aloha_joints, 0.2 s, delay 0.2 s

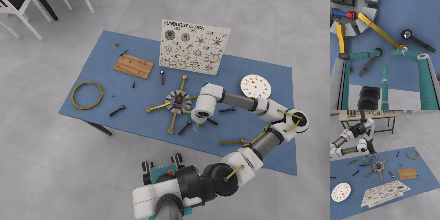R joints 96 73 -85 135 -91 94 20, 356 -247 870, 6 -3 -100, -75 -66 -2, 38, tips 0 -25 199, 22 12 200, -22 12 199. Torso joints 255. Base. Camera 139 -21 1753, 35 -8 -93, -22 -98 0
[1.681, 1.282, -1.476, 2.356, -1.586, 1.634, 0.351, 0.21, 0.000, -0.025, 0.199, 0.022, 0.012, 0.200, -0.022, 0.012, 0.199, 0.255, 0.000, 0.000, 0.000]

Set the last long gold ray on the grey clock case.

[1.643, 1.739, -1.444, 2.385, -1.553, 1.625, 0.310, 0.21, 0.000, -0.025, 0.199, 0.022, 0.012, 0.200, -0.022, 0.012, 0.199, 0.255, 0.000, 0.000, 0.000]
